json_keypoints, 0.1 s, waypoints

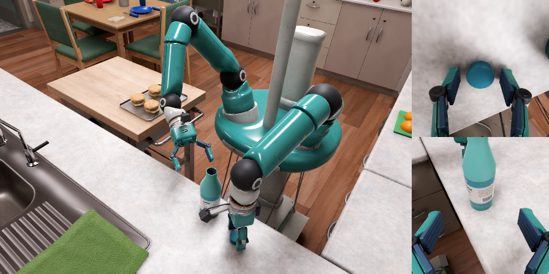R 533 -17 101, 42 80 -43, 89 -46 0, 96. L 612 187 19, 0 0 -100, -62 -78 0, 55. Camera 1056 390 731, -64 -46 -62, -60 80 3
{"right": {"points": [483.2, -113.5, 151.6, 481.8, 9.7, 100.7, 584.6, -44.0, 100.3]}, "left": {"points": [611.8, 186.7, 139.0, 588.1, 157.4, 19.1, 634.9, 215.9, 19.0]}}

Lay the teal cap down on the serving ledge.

{"right": {"points": [483.1, -113.5, 150.1, 482.1, 10.0, 100.1, 584.9, -43.7, 99.9]}, "left": {"points": [609.8, 188.4, 166.1, 585.5, 159.5, 46.2, 633.2, 217.3, 46.0]}}
